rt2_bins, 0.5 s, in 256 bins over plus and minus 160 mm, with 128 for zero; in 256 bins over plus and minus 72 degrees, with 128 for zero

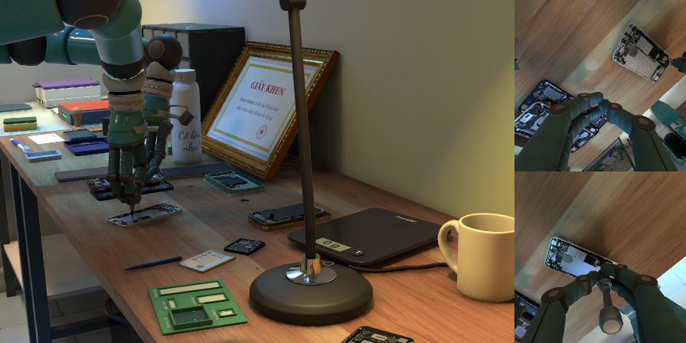R 501 -90 55, 1 0 -100, -70 -72 0, 3, tips 0 -9 145, 12 9 146, -12 13 145. L 562 49 56, -29 -12 -95, -70 -65 29, 0, tips 0 6 145, 12 -4 146, -12 -3 146. Base. Camera 172 -1256 391, 43 87 -25, 90 -45 -2

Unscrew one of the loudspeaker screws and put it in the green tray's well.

0 127 128 132 128 128 128 255 128 128 128 128 128 128 128 128 128 128 128 128 128 128 128 255 128 128 128 128 128 128 128 128 128 128 128 128
